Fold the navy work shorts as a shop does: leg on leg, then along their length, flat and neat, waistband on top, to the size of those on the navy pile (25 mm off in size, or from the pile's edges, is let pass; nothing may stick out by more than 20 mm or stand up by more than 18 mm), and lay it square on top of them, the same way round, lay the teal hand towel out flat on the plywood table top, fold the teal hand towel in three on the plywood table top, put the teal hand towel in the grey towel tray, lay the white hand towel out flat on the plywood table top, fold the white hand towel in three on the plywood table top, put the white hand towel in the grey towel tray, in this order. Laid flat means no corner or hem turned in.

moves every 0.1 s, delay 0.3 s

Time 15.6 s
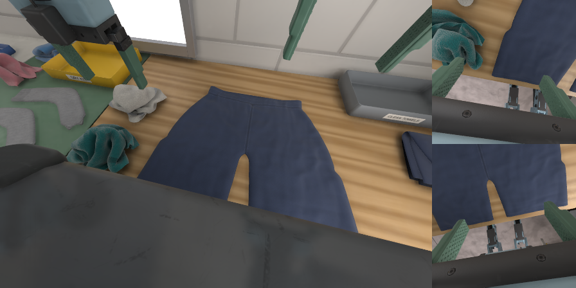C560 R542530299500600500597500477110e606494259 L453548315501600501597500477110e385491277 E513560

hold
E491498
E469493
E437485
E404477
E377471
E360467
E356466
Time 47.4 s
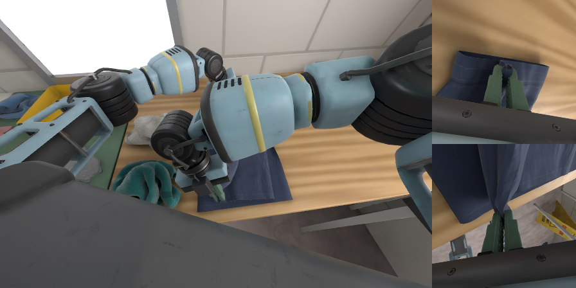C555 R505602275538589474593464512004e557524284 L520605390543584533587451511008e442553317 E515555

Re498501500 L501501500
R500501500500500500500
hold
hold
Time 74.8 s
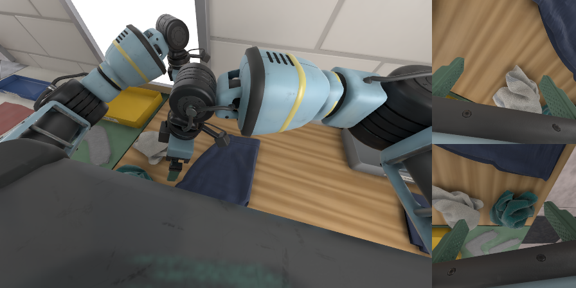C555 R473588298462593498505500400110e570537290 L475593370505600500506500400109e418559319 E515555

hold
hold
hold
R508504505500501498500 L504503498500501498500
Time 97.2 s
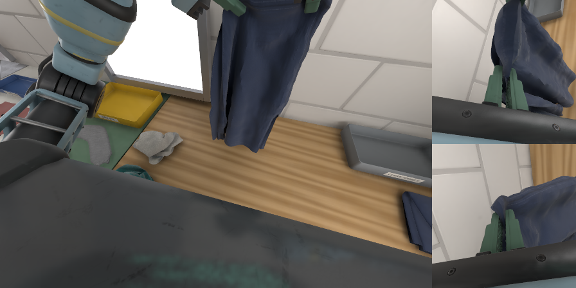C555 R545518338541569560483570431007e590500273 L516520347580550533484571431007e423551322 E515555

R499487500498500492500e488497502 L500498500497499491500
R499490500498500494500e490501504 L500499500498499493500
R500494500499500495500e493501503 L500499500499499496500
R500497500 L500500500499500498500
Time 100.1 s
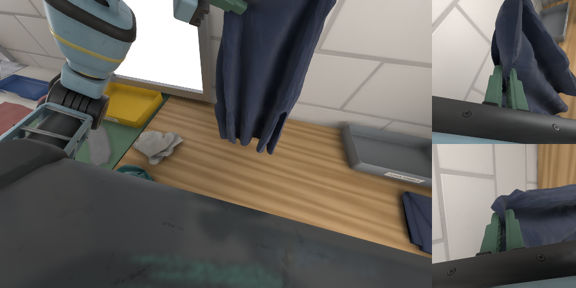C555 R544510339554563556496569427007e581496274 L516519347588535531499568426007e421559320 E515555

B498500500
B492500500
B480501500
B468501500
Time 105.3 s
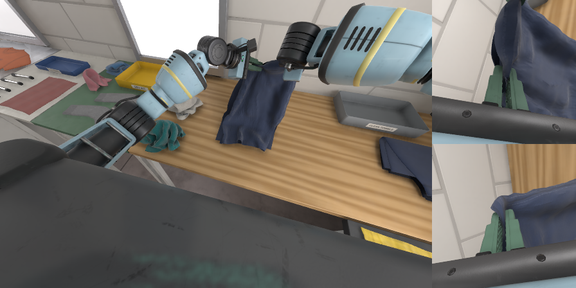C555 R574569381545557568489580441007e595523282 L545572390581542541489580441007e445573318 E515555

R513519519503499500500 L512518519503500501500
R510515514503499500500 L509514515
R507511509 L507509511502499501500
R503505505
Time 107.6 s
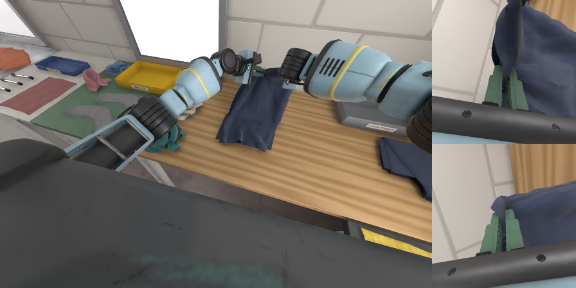C555 R581582392544554572488583445007e591535285 L552584401580541544488583445007e462568316 E515555

R495500494 L494500493 B507498499
R494500493 L493500493 B508497499
R494499492 L493500491 B510497499
R493500491 L493500491 B511497499
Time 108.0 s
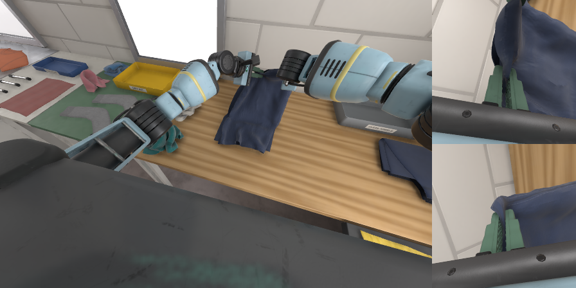C555 R580582390544554572488583445007e592534285 L551584399580541544488583445007e458571317 E515555

R492501491e502493498 L492500491 B512497499
R491500490 L491500490 B513496499
R491499489 L491499488 B513496499
R491500489 L491500488 B513495498
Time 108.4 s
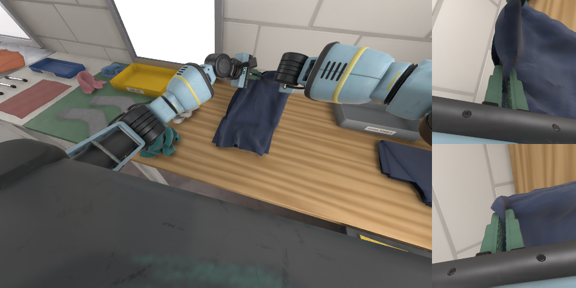C555 R577582387544554572488583445007e593533284 L548584396580541544488583445007e452575316 E515555

R490500488 L490501488 B514495498
R490499488500499500500 L490500487 B515495499
R490500488 L489500487 B516496499
R489500488 L489499487500499500500 B516495498
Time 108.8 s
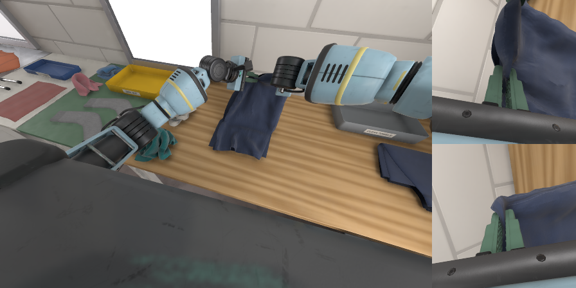C555 R572582382544554572488583445007e594531283 L543584390580541544488583445007e445579315 E515555

R489500487 L489500487 B516495498
R490500486 L489500486 B516495498
R489499486 L489500485 B516495498
R488500487 L488500486 B517495498
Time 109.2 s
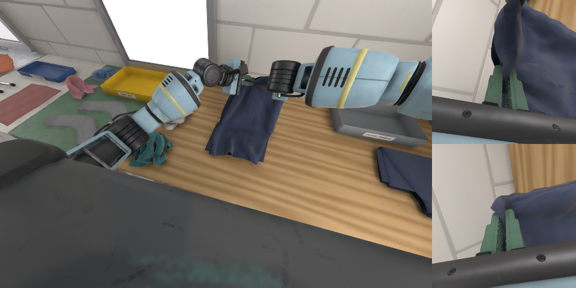C555 R568582377543554572489583445007e595529283 L539584385580541544488583445007e439582314 E515555

R488500487 L489500487 B517495499
R489500487501499500500 L489499487 B516495499
R489499487 L489500486 B516495498
R490499486 L489500485501499499500 B516495498
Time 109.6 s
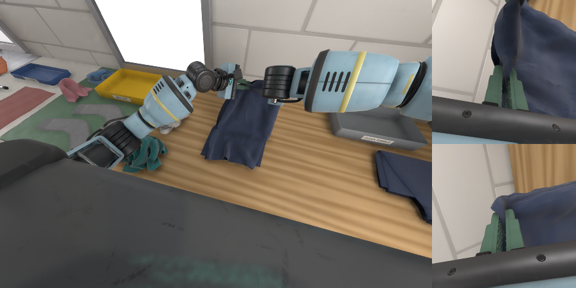C555 R563582371543554572489583445007e595528282 L534584379579541545488583445007e432585312 E515555

R489499487500500500500 L489500486 B516495498
R490501488 L490500488500500500500 B515495499
R490500488 L490499488 B514496499
R490500488 L491499487 B514496498
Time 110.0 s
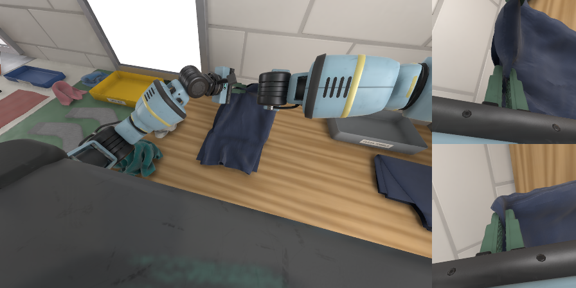C555 R558582364542554573489583445007e595527281 L529584373579541546489583445007e425588308 E515555

R491500488 L491500488 B513496498
R492500489 L491500490 B513496499
R493500490500500500500 L492500490 B512496499
R493500491 L492500490500499500500 B511496499
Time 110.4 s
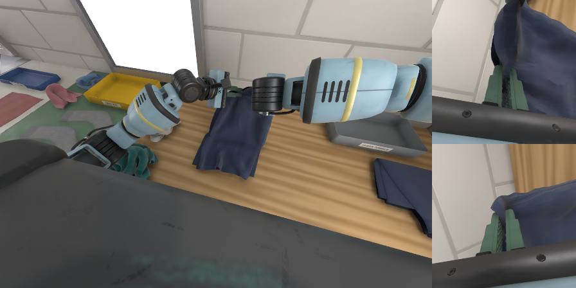C555 R554582359542554573489583445007e594527282 L525583367579541545489583445007e420590306 E515555

R493500492e498496500 L493500491 B510497499
R494499492e497495500 L494499492 B509497499
R494499493 L494499493 B509497499
R495500494 L495500494 B508498499
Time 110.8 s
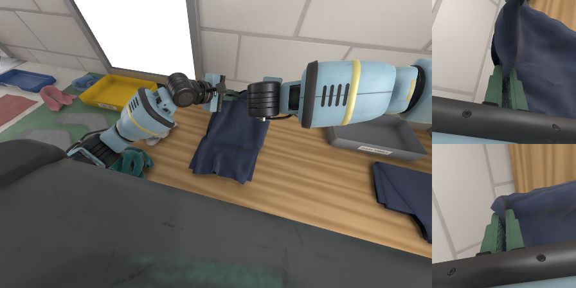C555 R551582355542554573489583445007e593526282 L521584363579541546489582444007e416591304 E515555

R496501495 L496500495 B506498499
R497500496 L496500496 B505499499
R497499496 L497499496 B504499500
R498499498 L498499497 B503499500
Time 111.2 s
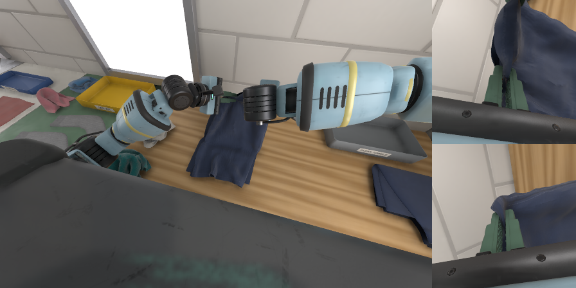C555 R548582352542554573489583445007e592525283 L519584361579541546489582444007e413591302 E515555

R499500499 L499500498
hold
hold
hold
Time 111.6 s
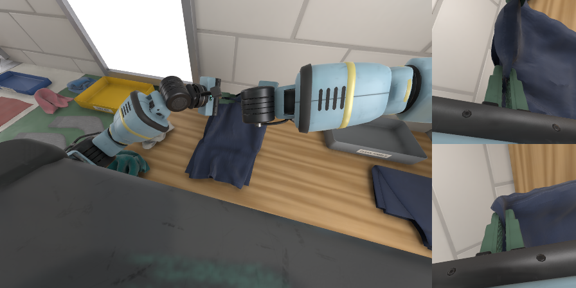C555 R547582351542554573489583445007e592525283 L518584359579541546489582445007e412592302 E515555

R500500500500499500500
hold
hold
R500499500
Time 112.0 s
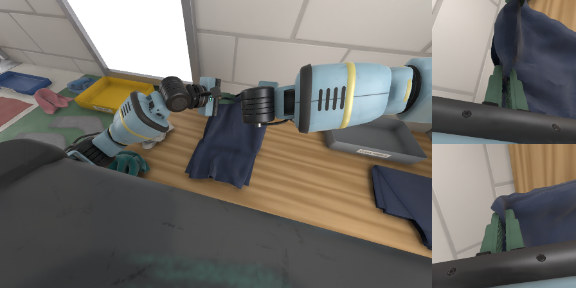C555 R547582351542554573489583445007e592525283 L518584359579541546489583445007e412592302 E515555

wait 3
R502505503500500500500 L502505503500500500500
R505511506499500501500 L504510506499500501500
R508518510 L507516510
R509521513499500502500 L509518514499500502500
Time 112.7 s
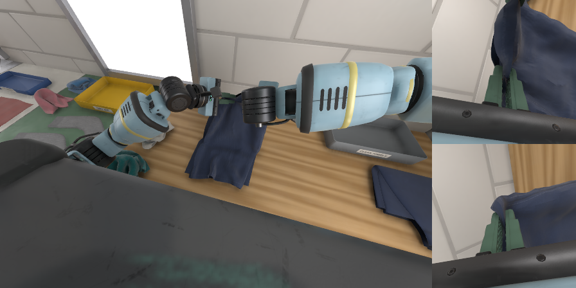C555 R547582351541555573489582444007e592525283 L518584359579541546489583445007e412592302 E515555

R509523515498500502500 L509521515498500502500
R510521515498500502500 L509519515498500502500
R510521515499500502500 L509519515
R510520516499500502500 L510518516499500502500
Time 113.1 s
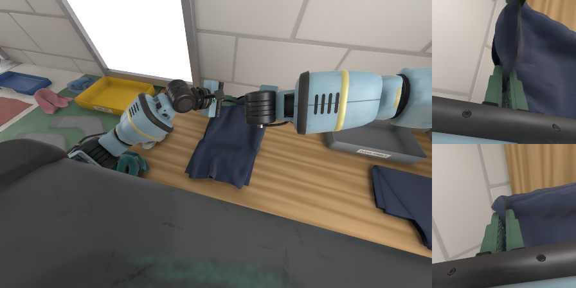C555 R550588354540556572488582443007e593530284 L520589362578543545488582443007e415593303 E515555

R510520516498500502500 L509520516498500502500
R509519517498500502500 L509518517498500502500
R509519517 L509518517498499502500
R509518517499500501500 L509517517
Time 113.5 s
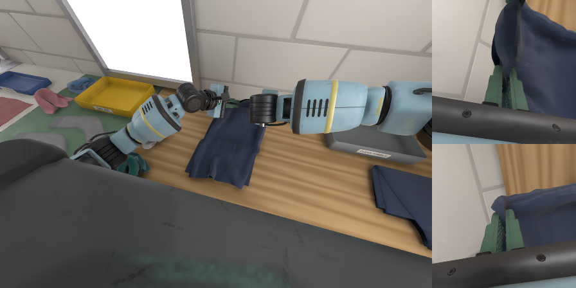C555 R554598362538560570485579441007e594536284 L525599370577547544485579441007e421593304 E515555

R510518517499500501500 L509517518499500501500
R510517518499500501500 L509517518499500501500
R510517519499500501500 L510516519499500501500
R510516519 L510516520
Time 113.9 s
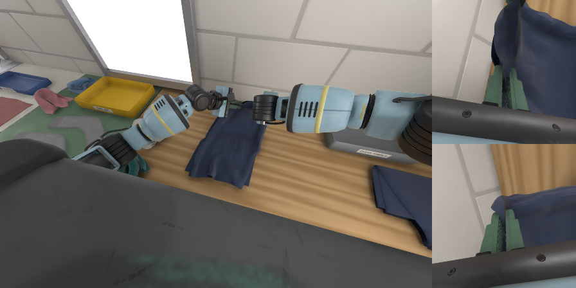C555 R558606368537562569484577439007e592542285 L529606376576550543484577438007e428592307 E515555

R510515520499500500500 L509515520499500500500
R510515520 L509515521
R510514521499500501500 L510515522499500501500
R510514520 L510514521
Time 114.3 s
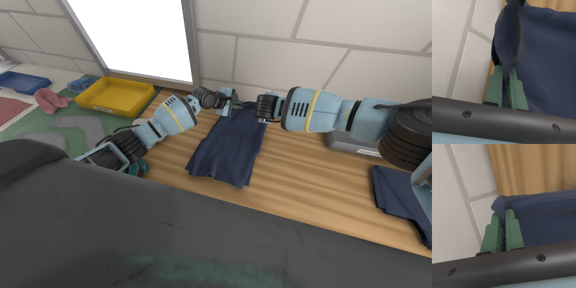C555 R562613376536564568483576437007e589547286 L533613384575551542483576437007e437590309 E515555

R508511517 L508510517
R505508511500500500500 L505508512
R502503506 L502503507
hold
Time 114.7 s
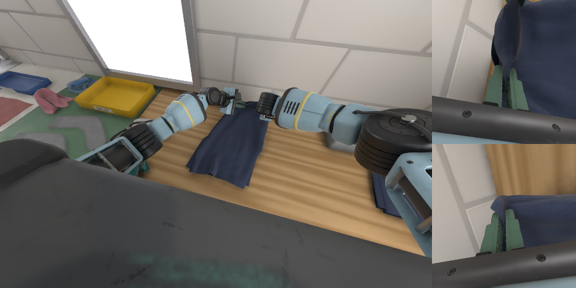C555 R567620386536566566482574436007e582554288 L538620394575552540482575436007e449585311 E515555

hold
hold
L500500500499500500500
hold
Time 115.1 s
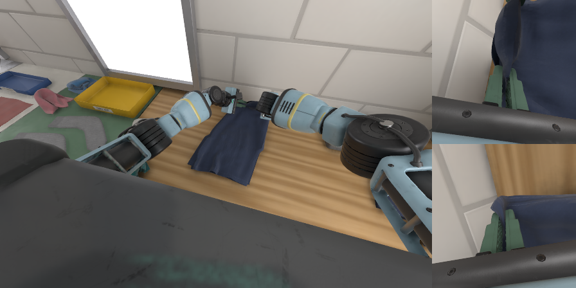C555 R568623390536566566483574435007e578557288 L539622398575552541482575436007e455583312 E515555

hold
R500493496499500500500 L498493496499500501500
R498485492498500501500 L497486492498500501500
R497477488497500501500 L496479488497500501500
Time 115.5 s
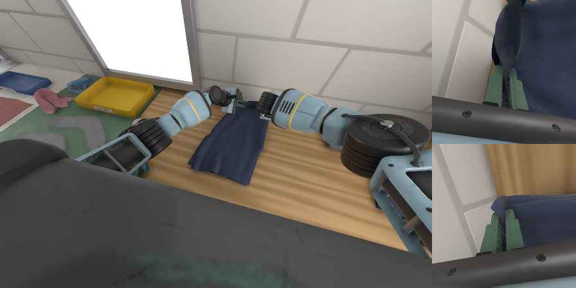C555 R568623389536566566483574435007e578557288 L539622398575553540483574435007e456583312 E515555

R496475484496501501500e516475498 L495475483496500501500
R496474482495501501500e516473497 L494474481495500501500
R495476480495500501500 L493477480495500502500
R495480478495500501500 L494480478495500502500
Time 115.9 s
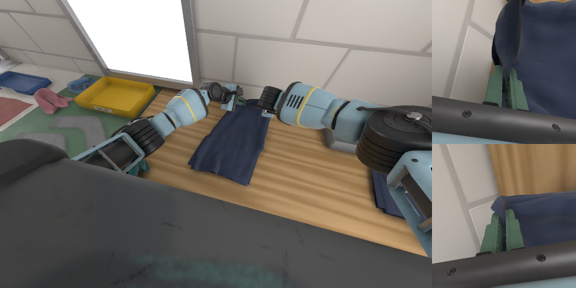C555 R567617386535568564482572433007e583552288 L538617395574554539482572433007e450583312 E515555

R495481477495501502500 L494481476495500501500
R493483474495501502500 L493484474495500501500
R492483472496500501500 L492484472495500501500
R492486470495500501500 L491486470495501501500
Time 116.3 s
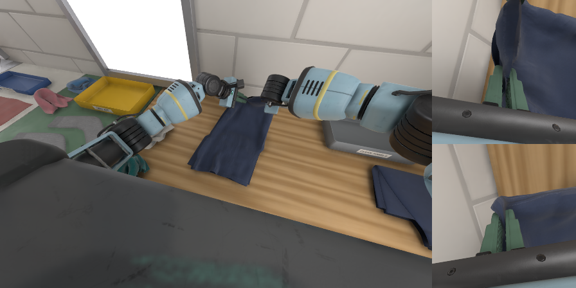C555 R565606377534573559481567428007e590541286 L535606385573559535481567428007e440583313 E515555

R492487469495500501500 L492487469495501501500
R492489469495500501500 L492490469495500502500
R492492469495500501500 L491492469495500502500
R492497470495501502500 L491497470495501501500
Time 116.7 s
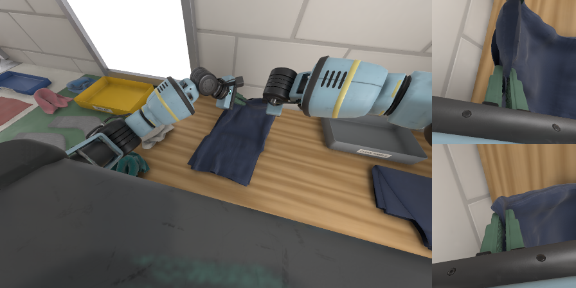C555 R562599365533577554480562424007e596535283 L532599372572562531480561424007e432584313 E515555

R492502471495501501500 L492501471495501501500
R492506471495500501500 L492506471495500501500
R492510471495500501500e504498497 L492510470495500501500
R493514471495501501500 L492514471495500502500
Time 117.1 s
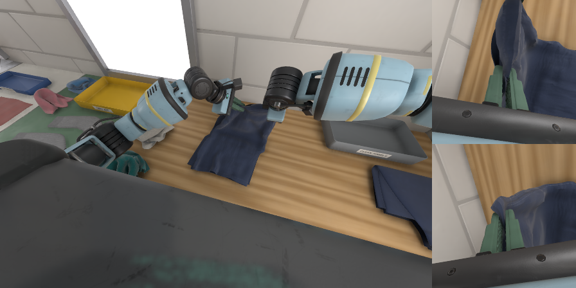C555 R558596351531581549478556420007e601530280 L528596359571566526478555420007e426585311 E515555

R492517471495500501500 L492517471496500502500
R492521471495500501500 L492520472496500501500
R493520472495500501500 L493519472495500501500
R493519474495500501500 L493519474495500501500
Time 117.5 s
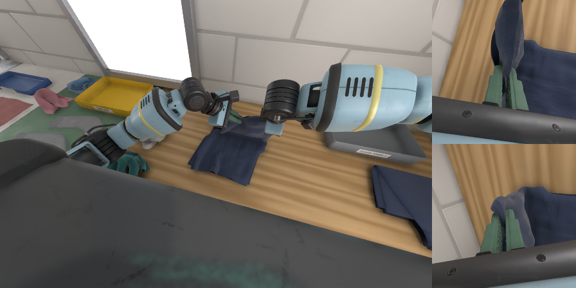C555 R555601339530585544477551417007e603530279 L525601347569569522478549416007e420588308 E515555

R493519475496500501500 L493519474496500501500
R493520475496501501500 L493520475496501501500
R494520475496501501500 L493520475496501501500
R494522475495500501500e498510502 L493521476495500501500
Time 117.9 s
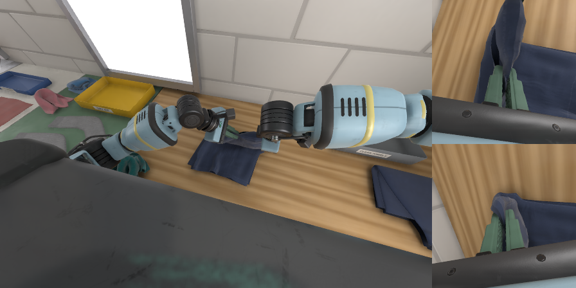C555 R551610327528588538477545414007e604534279 L522610335568571518477544413007e415593302 E515555

R494522477495500501500 L494521477495500501500
R494523478496500501500 L494522477496500502500
R494524478496500501500 L494523477496500502500
R494525478496500501500 L494524478496500501500
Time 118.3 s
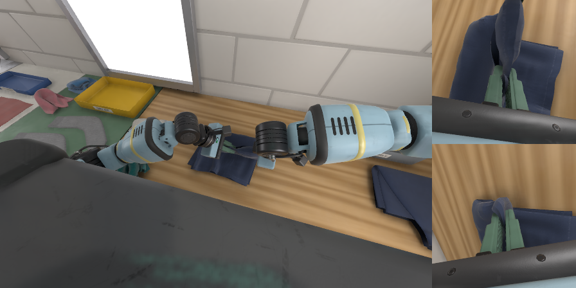C555 R549619317527591533476539411007e603539279 L519619325568573513476538411007e410597297 E515555

R494524479496500501500 L494524480496500501500
R496520484497500501500 L495520484497500501500
R497514489498500501500 L497514489498500500500
R499507494 L499507494498500500500
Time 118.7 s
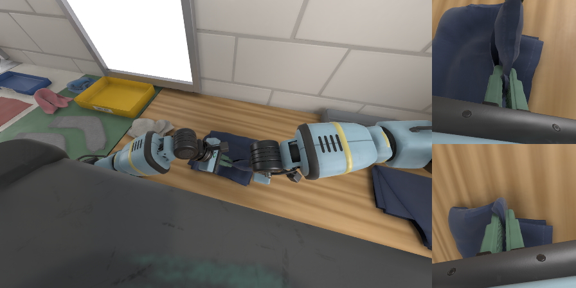C555 R546629307526593528475534409007e602546280 L516629315566575509475533409007e407600291 E515555

R500502498499500500500
hold
hold
R500500500498500501500 L499500500498500501505
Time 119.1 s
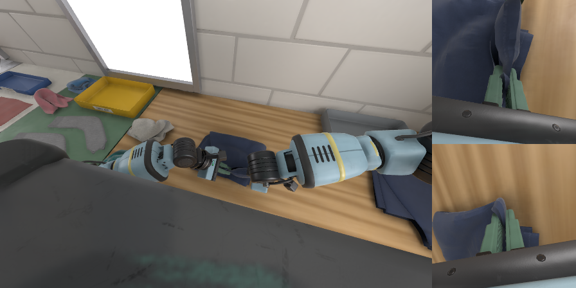C555 R545634303525593526475532409007e602550280 L515634311566575507475530408007e405602287 E515555

R499501500496500502518 L499501500497500503518
R500502500494500503500 L500501501495500505500
R500502500492500504534 L501501501494499505516
R500502500492500504500 L501501500493499505500
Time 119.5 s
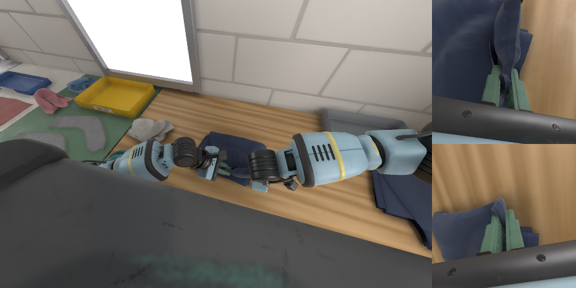C555 R545634303525594524475530408007e602550280 L515634311565575506475529408011e406602288 E515555

R499502499492499504540 L500502500493500506518
R499502500492500504533e503498498 L499502500493500506500
R499502500492500505535 L500501500493500506518
R499501500492500504500 L500501500493500506500
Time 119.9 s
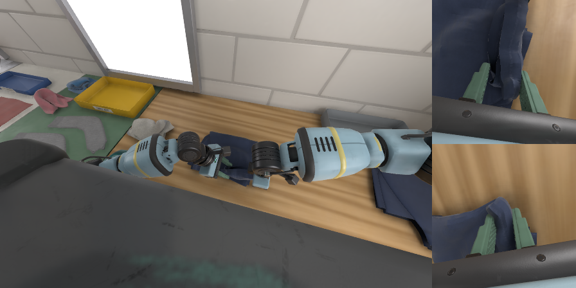C555 R545635303520597515474520406024e604551279 L515634311560580500474519405041e409602291 E515555

R499502500492500504513 L500501500494499506509
R499501501494499504500 L500500500495499504500
R500501500496500503500 L499500500496500503500
hold
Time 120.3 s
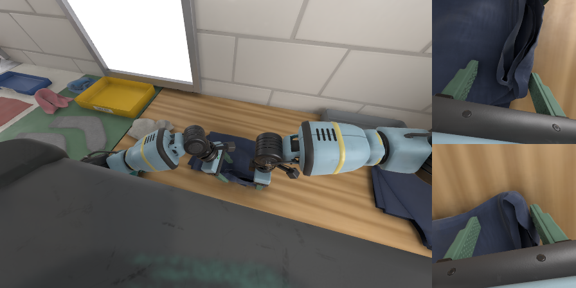C555 R544636303513599502474505404079e605551278 L515635311552585491473505404079e413601294 E515555

hold
hold
hold
hold
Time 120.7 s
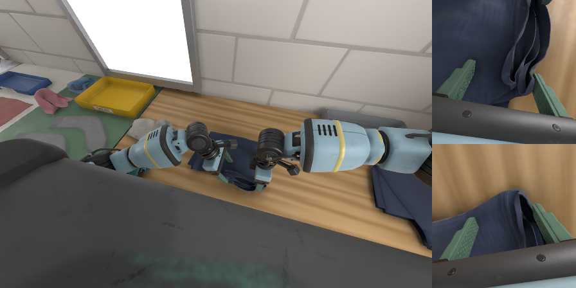C555 R544636303510599497473499404080e606552278 L515635311548587487474500404080e416600296 E515555

R499492501500499500497 L498492501500500501497
R498483502500499500492 L495484503500500502492
R498478504501500501500 L492478506501500502500
R498479506501500501480 L492479507501500502480
R499486510 L495486511
R501495514500500500466 L498495515500500501466
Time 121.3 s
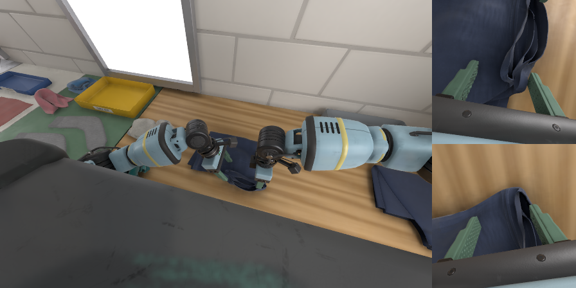C555 R544633304510599497474499403072e606550278 L514632312547587487473500404072e416599297 E515555

R503502517 L501503518
R503506516500500500480 L503506519500500500480
R502513511 L505512513500500500500
R501518505500500500497 L505518505500500500497
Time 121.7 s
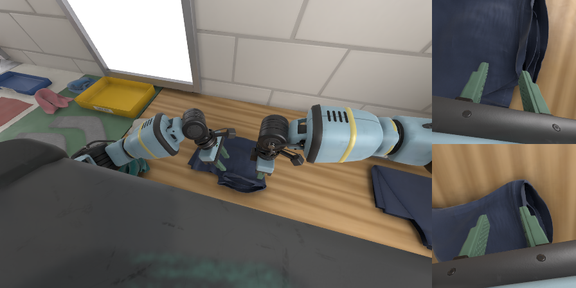C555 R544627307509600498474500403045e606547278 L512626316546588488474500404045e415595301 E515555

R501519502 L505519499
R501515501 L504515499
R500509500 L503509500
hold
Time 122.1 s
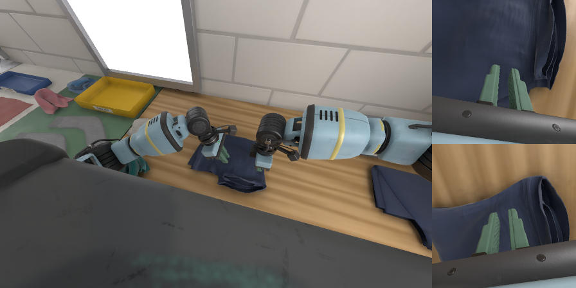C555 R545631313509600498474500403015e604550279 L513630322545588488474500404015e418596301 E515555

hold
hold
R500501500
L500501500
